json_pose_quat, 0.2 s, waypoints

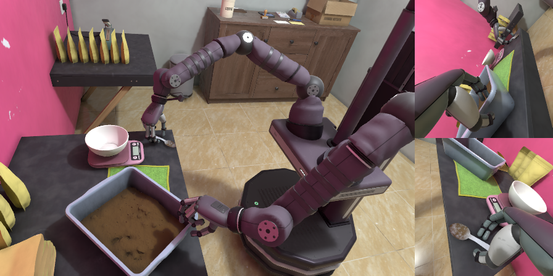R 712 -202 19, -19 -1 -98, 70 70 -14, 28, tips 15 20 140, 24 64 140, 6 64 141, -9 32 71, -22 31 63. L 684 283 82, 54 -13 -83, -44 80 -41, 31, tips 15 -19 139, 23 -65 140, 7 -65 140, -8 -32 70, -22 -31 62. Camera 824 692 735, -27 -74 -61, -96 25 13
{"right": {"position": [0.712, -0.202, 0.019], "rotation": [0.085, -0.388, -0.917, 0.041], "gripper": 0.028, "thumb": [0.015, 0.020, 0.140], "index": [0.024, 0.064, 0.140], "middle": [0.006, 0.064, 0.141], "ring": [-0.009, 0.032, 0.071], "little": [-0.022, 0.031, 0.063]}, "left": {"position": [0.684, 0.283, 0.082], "rotation": [0.248, -0.280, 0.916, -0.146], "gripper": 0.031, "thumb": [0.015, -0.019, 0.139], "index": [0.023, -0.065, 0.140], "middle": [0.007, -0.065, 0.140], "ring": [-0.008, -0.032, 0.070], "little": [-0.022, -0.031, 0.062]}}

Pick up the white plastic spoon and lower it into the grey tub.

{"right": {"position": [0.711, -0.202, 0.017], "thumb": [0.015, 0.021, 0.140], "index": [0.023, 0.063, 0.141], "little": [-0.022, 0.032, 0.062]}, "left": {"position": [0.684, 0.282, 0.082], "gripper": 0.032, "thumb": [0.015, -0.018, 0.139], "index": [0.023, -0.066, 0.141], "middle": [0.006, -0.066, 0.141], "ring": [-0.009, -0.032, 0.070], "little": [-0.022, -0.032, 0.063]}}
